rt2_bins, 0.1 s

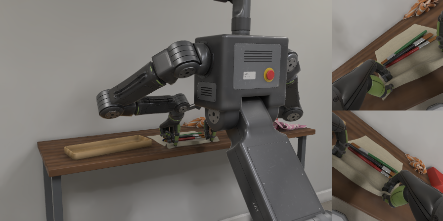R 348 -114 15, 0 7 -100, 100 1 0, 6, tips 15 35 124, 24 54 126, 6 58 125, -10 40 66, -21 39 60. L 358 78 15, 1 -7 -100, -100 -1 0, 11, tips 15 -33 124, 24 -59 125, 6 -58 125, -10 -40 66, -21 -39 60. Base. Camera -835 729 376, 88 -45 -16, -46 -89 0

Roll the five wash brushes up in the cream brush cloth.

0 128 128 128 128 128 128 255 128 129 128 128 126 128 128 127 128 128 128 128 128 128 128 128 128 128 128 128 128 247 128 127 128 128 129 128 128 129 128 128 128 128 128 128 128 128 128 128
